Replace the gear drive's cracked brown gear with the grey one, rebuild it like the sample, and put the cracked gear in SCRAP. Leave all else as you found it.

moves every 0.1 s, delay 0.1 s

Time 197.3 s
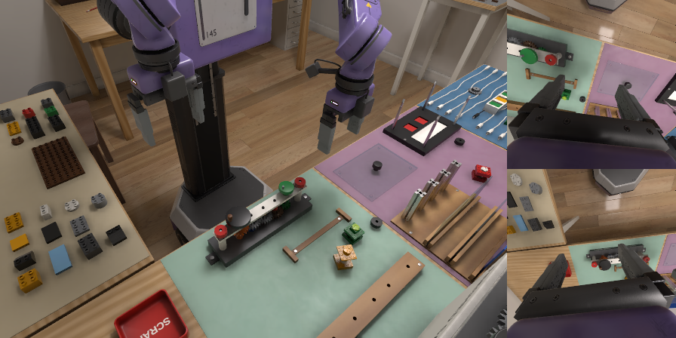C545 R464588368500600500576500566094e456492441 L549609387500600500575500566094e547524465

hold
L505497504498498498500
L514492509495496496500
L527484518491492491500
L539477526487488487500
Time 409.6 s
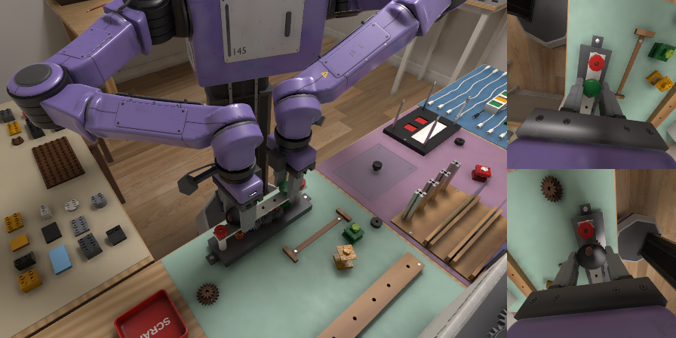C545 R493627346500600499439501579050e413570368 L519627366499600499561500421032e584536407

L501504500
L500501500
hold
hold
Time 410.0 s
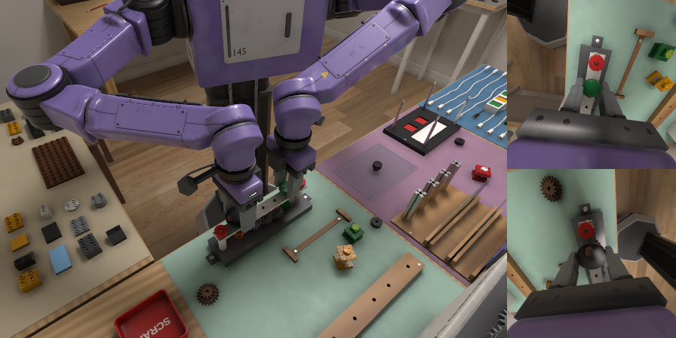C545 R493627346500600500439500579050e413570368 L519627366500600500561500421032e583536407

hold
R500501500
hold
hold
R500501500500500500514 L500501500500500500514
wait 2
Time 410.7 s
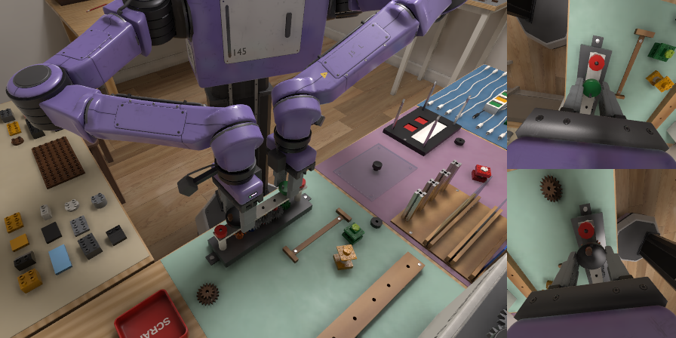C545 R493627346500600500439500579064e412570368 L519627366500600500561500421046e583536407

hold
hold
hold
R500483500 L501488500
R499468498500500500496 L503476501
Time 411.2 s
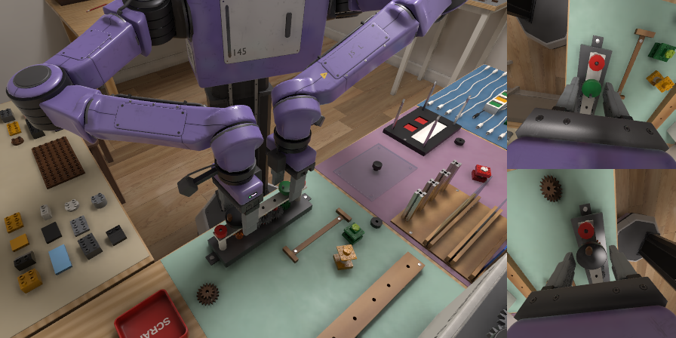C545 R493625346500600500439500579064e412569368 L519626366500600500561500421046e583535407

R494461487 L512470508e515482513
R487467474500499500500 L525472517e527483519
R480479458500499500504 L539481525e539486525
R475490448e498501501 L548490530e546489530
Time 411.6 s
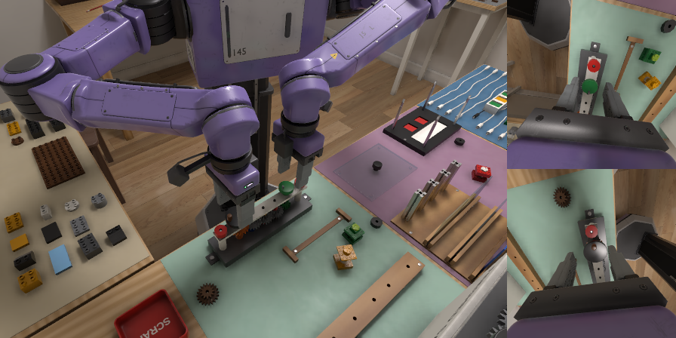C545 R490616340500600500439500579063e411564368 L525618370500600499561500421046e590530412

R472500442500499501497e500505500 L554497533e548493534
R471508443e503508499 L555500535e549496539
R474522450500498501504e505512499 L556501536e548499543
R480538461e505518500 L554502536e546502545
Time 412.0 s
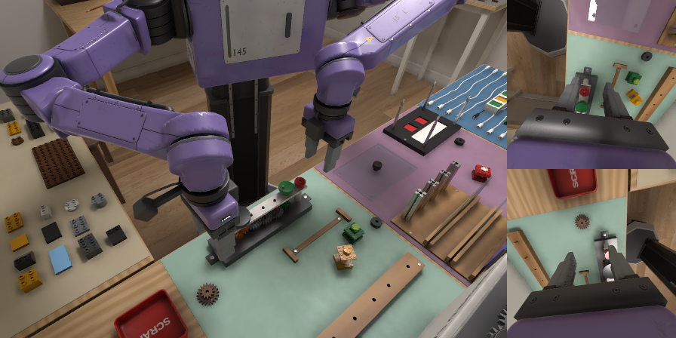C545 R481618320500600501438499578064e412566368 L544617382499600499561500421046e606528424

R487552476499499500495e505523501 L547502532e538504541
R493560488e504525503 L537502526e530505535
R497555495e503522503 L524501516
R499544499e503519503
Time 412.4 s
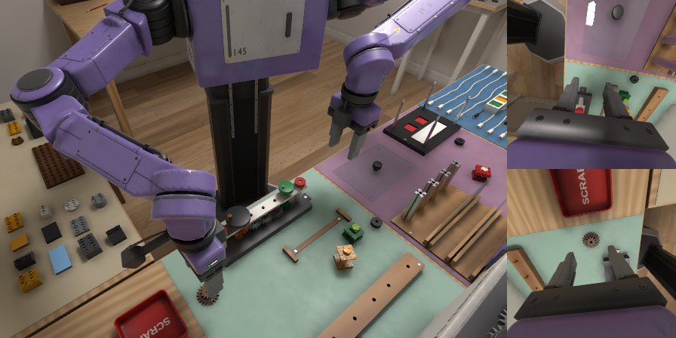C545 R479635316500600500437500578060e414573368 L555617389499600499561500421046e616529436

R500529500e502512502
R500517500
R500508500
hold
